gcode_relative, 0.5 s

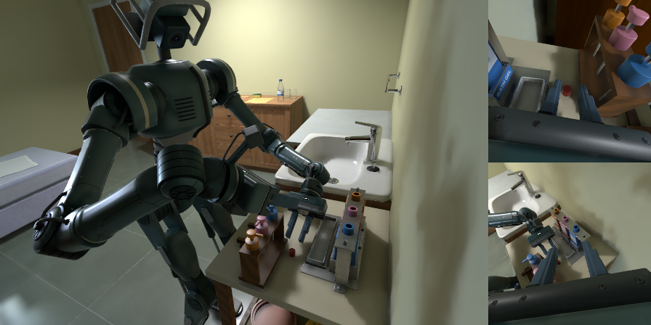R 499 -258 286, 42 73 -53, 87 -50 0, 43. L 473 -95 52, -8 -85 -52, -100 9 -1, 27. Base. Camera 642 -641 546, -45 79 -42, 88 46 -8

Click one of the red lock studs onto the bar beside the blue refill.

T2 G91 G1 X-2.2 Y-18.8 Z-34.4
